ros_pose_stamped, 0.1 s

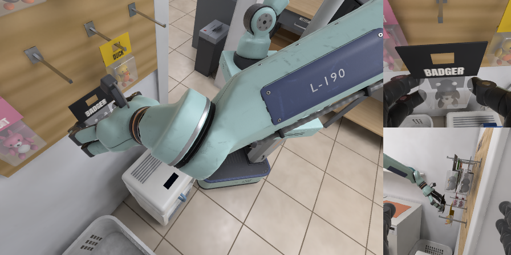R 377 -142 1424, 55 83 -7, 83 -55 8, 152, tips 0 -92 177, 15 90 178, -15 90 178. L 657 314 1197, 56 -56 -62, -70 -71 1, 64, tips 0 43 176, 15 -44 178, -15 -44 178. Camera 540 574 1553, -17 -52 -84, -98 15 11
right_pose: {position: {x: 0.3773, y: -0.1416, z: 1.4239}, orientation: {x: -0.630, y: -0.371, z: -0.614, w: 0.297}}
right_gripper: {position: 0.1523}
right_thumb: {thumb_x: 0.0000, thumb_y: -0.0918, thumb_z: 0.1767}
right_index: {index_x: 0.0152, index_y: 0.0901, index_z: 0.1782}
right_middle: {middle_x: -0.0152, middle_y: 0.0901, middle_z: 0.1782}
left_pose: {position: {x: 0.6569, y: 0.3138, z: 1.1966}, orientation: {x: 0.832, y: -0.340, z: 0.403, w: 0.170}}
left_gripper: {position: 0.0641}
left_thumb: {thumb_x: 0.0000, thumb_y: 0.0426, thumb_z: 0.1764}
left_index: {index_x: 0.0152, index_y: -0.0440, index_z: 0.1780}
left_middle: {middle_x: -0.0152, middle_y: -0.0441, middle_z: 0.1780}

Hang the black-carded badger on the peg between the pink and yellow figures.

right_pose: {position: {x: 0.3773, y: -0.1419, z: 1.4239}, orientation: {x: -0.630, y: -0.371, z: -0.614, w: 0.297}}
left_pose: {position: {x: 0.6755, y: 0.3021, z: 1.2168}, orientation: {x: 0.831, y: -0.340, z: 0.405, w: 0.170}}
left_gripper: {position: 0.0495}
left_thumb: {thumb_x: 0.0000, thumb_y: 0.0222, thumb_z: 0.1715}
left_index: {index_x: 0.0152, index_y: -0.0270, index_z: 0.1751}
left_middle: {middle_x: -0.0152, middle_y: -0.0271, middle_z: 0.1751}
